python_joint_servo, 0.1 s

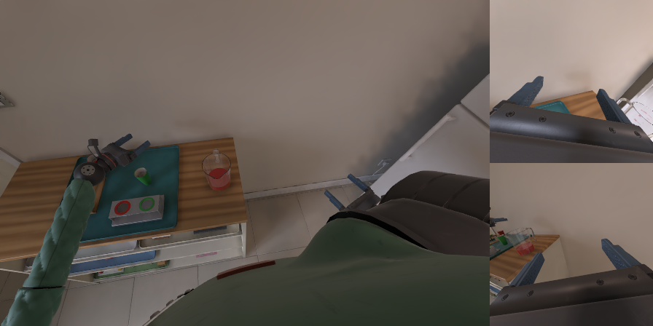R joints -44 -6 44 128 109 -47 91, 308 -495 175, 99 15 -7, 16 -99 6, 110. L joints 15 31 -24 98 98 -32 126, 810 150 202, 59 -80 -11, -79 -60 14, 102. Torso joints 916. Base. Camera 121 -28 825, 53 -24 -81, -41 -91 0
right.servo_j([-0.762, -0.112, 0.776, 2.241, 1.901, -0.818, 1.596])
right.gripper.move(0.110)
left.servo_j([0.265, 0.546, -0.424, 1.719, 1.705, -0.556, 2.196])
left.gripper.move(0.102)
torso.move(0.916)
base.move(0.000, 0.000, 0.000)

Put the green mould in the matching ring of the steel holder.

left.servo_j([0.299, 0.620, -0.486, 1.749, 1.618, -0.597, 2.298])
